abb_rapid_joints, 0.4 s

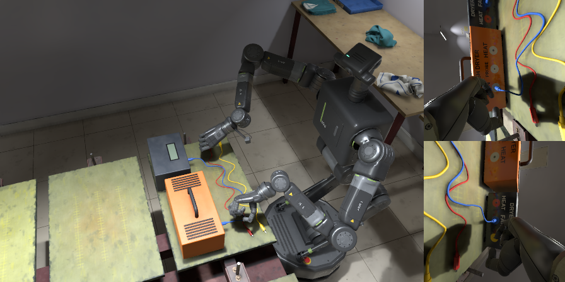R joints 106 35 -121 107 32 -60 44, 578 -177 80, 46 -53 -71, 76 65 1, 12, tips 18 28 107, 18 66 108, 6 43 74, -10 40 66, -21 39 60. L joints 38 34 -33 117 11 -84 -13, 539 244 81, 42 56 -71, -80 60 0, 12, tips 18 -28 106, 17 -67 108, 6 -43 74, -10 -40 66, -22 -39 59. Torso joints 301. Base. Camera 824 905 1286, -17 -66 -73, -97 25 1
T_ROB_R: MoveAbsJ [105.9,35.0,-121.4,106.9,31.6,-60.0,43.5], vmax, fine, tool0;
T_ROB_R: g_MoveTo 11.9;
T_ROB_R: Set_thumb [17.6,27.8,106.5];
T_ROB_R: Set_index [17.5,66.3,107.8];
T_ROB_R: Set_middle [6.2,43.3,73.9];
T_ROB_R: Set_ring [-9.7,39.9,65.8];
T_ROB_R: Set_little [-21.2,38.8,59.5];
T_ROB_L: MoveAbsJ [37.6,34.1,-33.3,116.7,11.1,-84.2,-13.1], vmax, fine, tool0;
T_ROB_L: g_MoveTo 11.9;
T_ROB_L: Set_thumb [17.6,-28.2,106.5];
T_ROB_L: Set_index [17.5,-66.6,108.1];
T_ROB_L: Set_middle [6.3,-43.5,74.0];
T_ROB_L: Set_ring [-9.8,-40.1,65.8];
T_ROB_L: Set_little [-21.6,-39.1,59.3];
Set_torso [301.1];
Set_base [0.0,0.0,0.0];

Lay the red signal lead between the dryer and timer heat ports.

T_ROB_R: MoveAbsJ [103.8,30.1,-120.4,106.5,36.4,-78.7,55.5], vmax, fine, tool0;
T_ROB_R: g_MoveTo 12.0;
T_ROB_R: Set_thumb [17.6,28.0,107.2];
T_ROB_R: Set_index [17.2,66.4,107.7];
T_ROB_R: Set_middle [6.2,43.3,74.1];
T_ROB_R: Set_ring [-9.7,39.8,65.8];
T_ROB_R: Set_little [-20.9,38.8,59.6];
T_ROB_L: MoveAbsJ [39.2,27.3,-36.5,115.1,-3.8,-99.9,-2.7], vmax, fine, tool0;
T_ROB_L: g_MoveTo 11.7;
T_ROB_L: Set_thumb [18.2,-28.0,106.3];
T_ROB_L: Set_index [17.6,-67.0,107.4];
T_ROB_L: Set_middle [6.3,-43.5,73.5];
T_ROB_L: Set_ring [-9.8,-40.0,65.8];
T_ROB_L: Set_little [-20.8,-38.9,59.7];
Set_torso [304.2];
Set_base [0.0,0.1,0.0];
